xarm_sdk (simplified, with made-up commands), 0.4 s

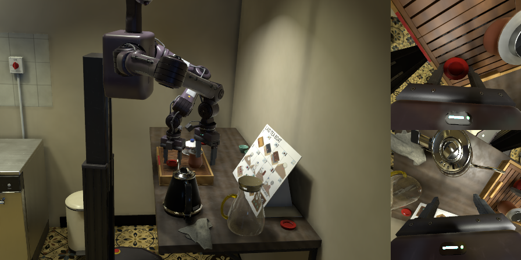R 397 -227 1052, 0 0 -100, -63 77 0, 85. L 244 -8 932, 0 0 -100, 94 -35 0, 58. Base. Camera 379 -1665 1640, -2 95 -31, 100 4 6
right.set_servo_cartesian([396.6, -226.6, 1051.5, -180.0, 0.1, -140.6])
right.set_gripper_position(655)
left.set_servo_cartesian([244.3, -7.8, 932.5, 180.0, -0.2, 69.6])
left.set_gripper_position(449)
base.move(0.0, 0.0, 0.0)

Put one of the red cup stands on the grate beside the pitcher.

right.set_servo_cartesian([395.8, -227.4, 1091.5, -180.0, 0.1, -140.6])
left.set_servo_cartesian([242.8, -10.1, 911.5, 179.8, 0.3, 69.6])
left.set_gripper_position(565)
base.move(0.1, -0.1, 0.0)
